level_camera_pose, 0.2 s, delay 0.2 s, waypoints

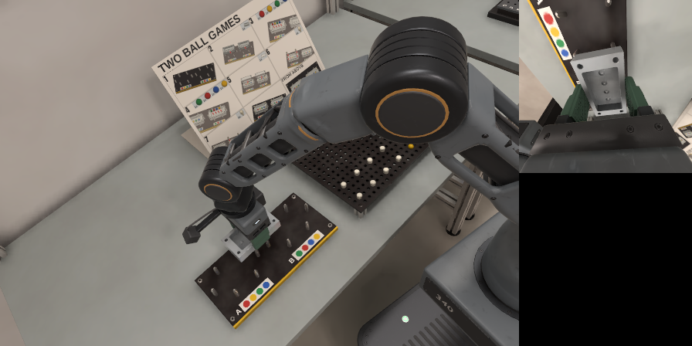R -153 684 390, 1 100 1, -67 0 74, 57. Base. Camera 751, -15 78 60, 98 19 0
R462671348501600501433500574057 B500500500

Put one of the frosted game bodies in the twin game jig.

R451677335500600501434499575046
